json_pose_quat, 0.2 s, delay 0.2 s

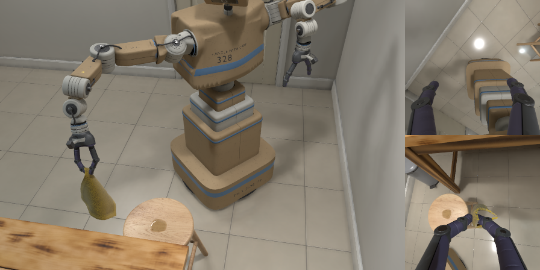R 264 -789 750, 42 -18 -89, -68 -72 -17, 0, tips 0 -7 147, 0 10 148. L 342 167 807, -2 0 -100, 0 -100 0, 126, tips 0 75 146, 0 -74 147. Camera 1244 -909 1701, -63 39 -67, 56 83 -4
{"right": {"position": [0.264, -0.789, 0.750], "rotation": [0.001, 0.897, -0.377, 0.232], "gripper": 0.000, "thumb": [0.000, -0.007, 0.147], "index": [0.000, 0.010, 0.148]}, "left": {"position": [0.342, 0.167, 0.807], "rotation": [0.001, -1.000, 0.000, 0.008], "gripper": 0.126, "thumb": [0.000, 0.075, 0.146], "index": [0.000, -0.074, 0.147]}}

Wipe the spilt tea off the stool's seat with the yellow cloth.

{"right": {"position": [0.264, -0.789, 0.751], "thumb": [0.000, 0.011, 0.139], "index": [0.000, -0.015, 0.135]}}
